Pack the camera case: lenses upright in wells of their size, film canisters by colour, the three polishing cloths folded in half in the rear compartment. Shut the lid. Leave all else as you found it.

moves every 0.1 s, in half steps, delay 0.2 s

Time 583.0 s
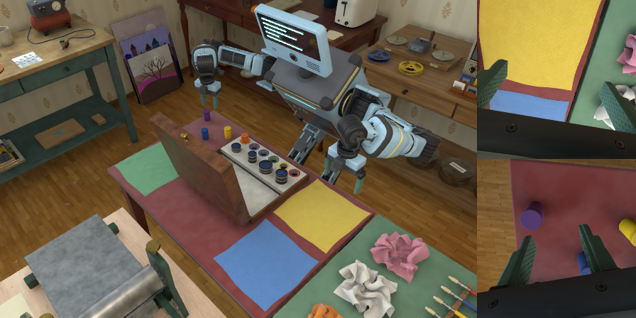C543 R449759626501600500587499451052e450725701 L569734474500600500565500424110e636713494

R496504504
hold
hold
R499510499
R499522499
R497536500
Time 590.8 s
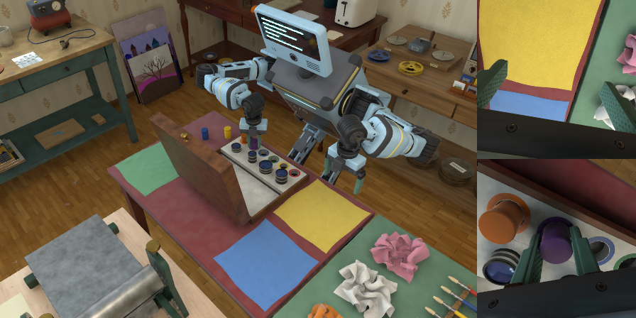C543 R500772568500600500599500487032e450719627 L569734474500600500565500424110e636713494

hold
R500500500500500500511
hold
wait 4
R500476500
R499452501500500500509
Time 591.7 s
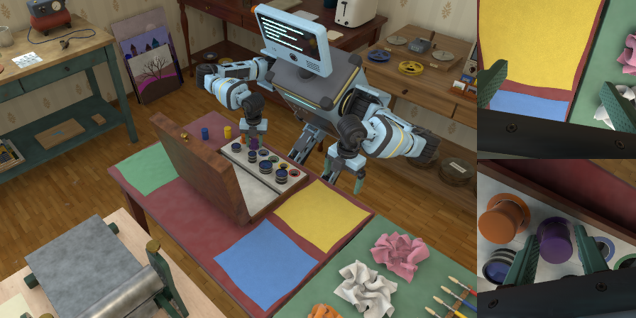C543 R500772568500600500599500487043e450719627 L569734474500600500565500424110e636713494

R491434505
R477434513500502500500
R451456526500506500500
R426484537500508500500e474496570
R411498545500508500500
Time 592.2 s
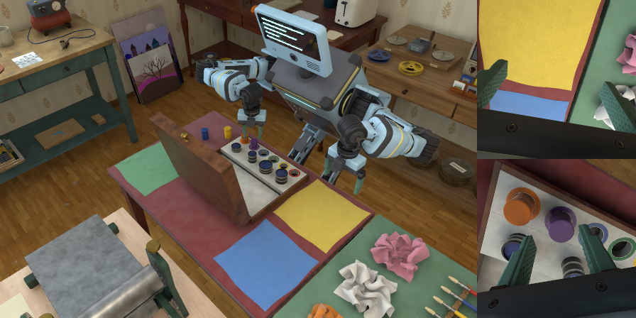C543 R498760569500600500599500487052e450714630 L569734474500600500565500424110e636713494

R410500547500510500500
R410500547500510500500
R410500544500510503500
R412500542501510501500
R411500545500508500500e495506569
